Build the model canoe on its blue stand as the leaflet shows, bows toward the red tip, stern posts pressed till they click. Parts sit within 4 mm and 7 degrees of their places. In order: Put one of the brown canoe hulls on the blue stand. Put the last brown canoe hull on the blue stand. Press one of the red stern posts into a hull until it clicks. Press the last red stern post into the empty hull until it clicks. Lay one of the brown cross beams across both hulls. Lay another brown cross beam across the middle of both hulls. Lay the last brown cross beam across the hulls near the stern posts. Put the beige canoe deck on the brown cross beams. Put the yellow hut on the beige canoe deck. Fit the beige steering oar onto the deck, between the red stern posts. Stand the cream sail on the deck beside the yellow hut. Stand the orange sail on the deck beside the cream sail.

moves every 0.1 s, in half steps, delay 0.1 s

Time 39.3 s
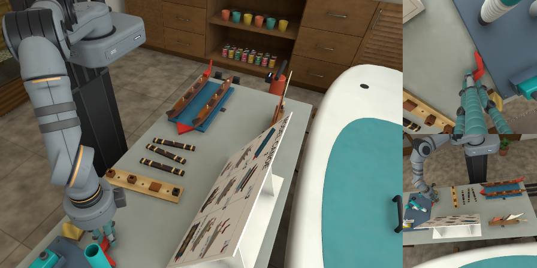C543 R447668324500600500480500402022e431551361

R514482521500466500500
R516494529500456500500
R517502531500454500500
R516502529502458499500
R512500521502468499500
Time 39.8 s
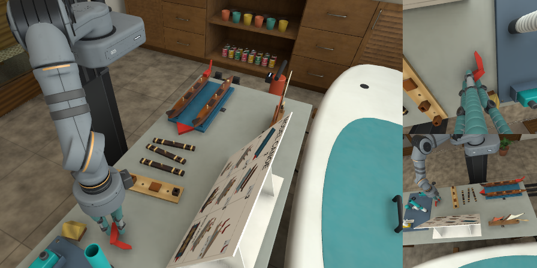C543 R452665332500600500519500402022e435546365

R508504514500478500500
R505512509500488500500
R503518503
hold
R499504498500500500500
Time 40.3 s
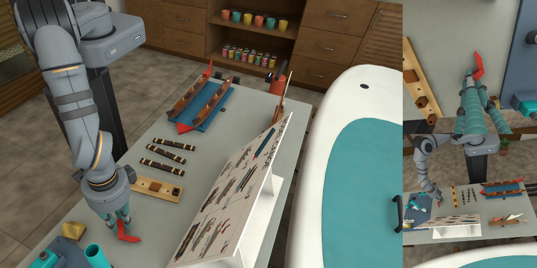C543 R453668334500600500529500404022e436547365

hold
hold
R500500500500500500513
hold
hold
hold
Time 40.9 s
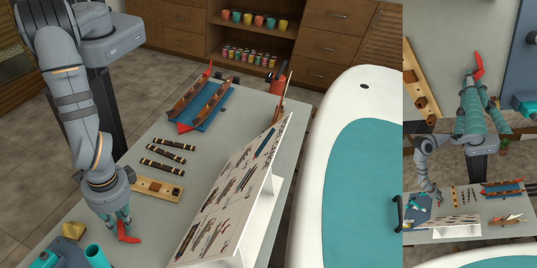C543 R453668334500600500530500405031e436547365

hold
hold
R500496500
R502468499
R505440495500504500500
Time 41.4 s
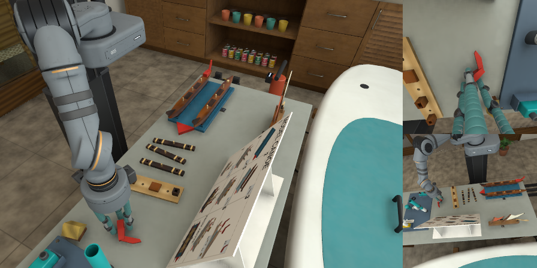C543 R453667334500600500530500404035e436547365

R515436481500516500500
R527450470501528502500
R535482463501532502500
R533514464500530500500
R525530472500524500500
